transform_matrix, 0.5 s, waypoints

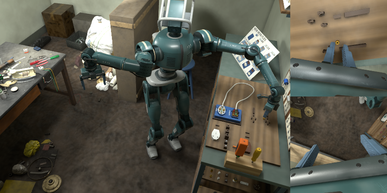R 164 -571 345, 0 0 -100, 0 100 0, 110. L 537 471 60, 1 0 -100, -47 88 0, 20. Base. Camera 1252 -659 1253, -68 25 -69, 35 94 0
right matrix: -1.000 0.000 0.000 0.164 0.000 1.000 0.000 -0.571 0.000 0.000 -1.000 0.345; gripper: 0.110
left matrix: -0.885 -0.466 0.009 0.537 -0.466 0.885 0.000 0.471 -0.008 -0.004 -1.000 0.060; gripper: 0.020
base: 0.000 0.000 0.000

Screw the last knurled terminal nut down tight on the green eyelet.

left matrix: -0.885 -0.465 0.011 0.536 -0.465 0.885 0.001 0.466 -0.010 -0.004 -1.000 0.034
